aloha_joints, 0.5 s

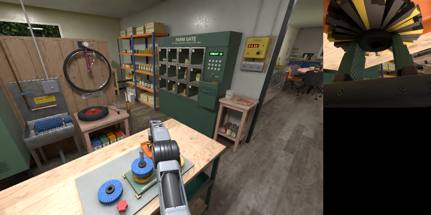R joints 30 58 50 0 51 0, 654 -342 90, 32 -18 -93, 50 87 0, 41. Torso joints 429. Base. Camera 12 109 691, 71 -57 -40, -62 -78 0
[0.523, 1.006, 0.867, 0.005, 0.890, -0.005, 0.44, 0.429, 0.000, 0.000, 0.000]

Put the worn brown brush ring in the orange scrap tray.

[0.522, 1.030, 0.894, 0.002, 0.838, 0.001, 0.66, 0.429, 0.000, 0.000, 0.000]
